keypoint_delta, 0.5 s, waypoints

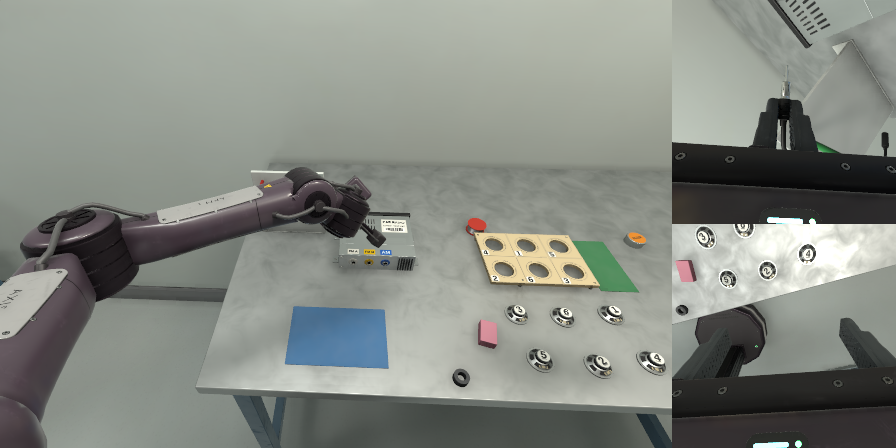R 537 333 263, 0 100 0, 98 0 -22, 110. L 9 477 593, -2 53 85, -75 55 -36, 11. Camera 648, 0 68 73, 100 0 0

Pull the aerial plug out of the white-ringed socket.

R499500500 L505563495470469513460491503
